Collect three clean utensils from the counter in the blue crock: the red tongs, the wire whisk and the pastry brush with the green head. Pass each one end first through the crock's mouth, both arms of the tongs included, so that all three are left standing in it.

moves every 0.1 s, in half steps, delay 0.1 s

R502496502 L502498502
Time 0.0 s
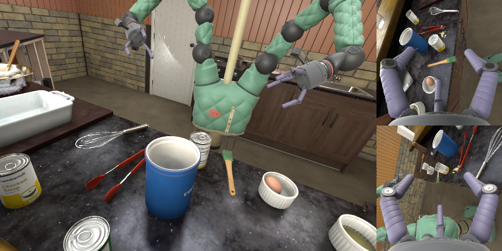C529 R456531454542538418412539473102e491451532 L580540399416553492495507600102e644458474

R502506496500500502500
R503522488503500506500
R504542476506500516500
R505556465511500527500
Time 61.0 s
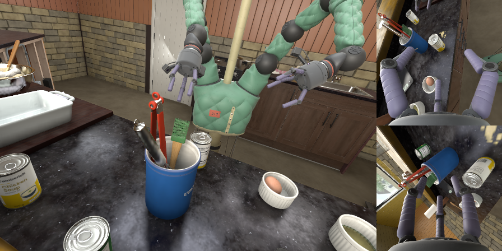C529 R500549389485565426503575566057e503474515 L580540399416553492495507600102e644458474

done
